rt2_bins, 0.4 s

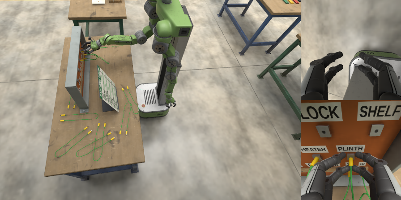R 687 -92 1029, 91 0 -41, 0 -100 1, 22, tips 18 -19 146, 18 19 147, -18 9 143, -18 -9 142. L -149 275 490, -27 11 -96, 96 1 -27, 40, tips 18 28 147, 18 -28 147, -18 -28 147, -18 28 147. Base. Camera 340 1074 2112, -14 -48 -87, -99 14 8

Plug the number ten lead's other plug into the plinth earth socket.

0 125 127 128 128 128 128 210 128 128 128 128 128 128 128 128 128 128 128 128 128 128 128 128 128 128 173 128 128 128 128 128 128 128 128 128 128 128 128 128 128 128
